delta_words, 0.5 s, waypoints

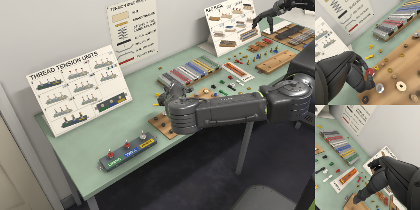R 492 642 1288, 0 100 0, -72 0 69, 81, tips 13 -10 103, 18 89 104, 3 90 105, -11 90 102, -24 88 86. L 20 861 978, 10 99 8, 56 0 -83, 8, tips 15 -23 91, 15 -52 92, 5 -37 56, -9 -35 50, -18 -34 45. Base. Camera 933, -3 65 76, 100 4 0

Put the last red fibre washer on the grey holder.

R right 0 tipaway 0 L left 119 up 19 near 144 ccw 5 close 8t500498498i501503498m500500500r500500500l500500500 B500500500
